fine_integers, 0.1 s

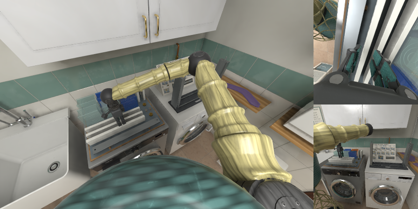R 559 180 980, 0 0 -100, 93 36 -1, 36. Base. Head -8 48. Camera 128 -11 1593, 66 -9 -75, -14 -99 0
55876,17981,97968,-17700,-25938,97,3627,0,0,0,-1410,8412

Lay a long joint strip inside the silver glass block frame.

54821,20527,95740,-17682,-25913,-33,3627,-1,0,2,-1410,8400
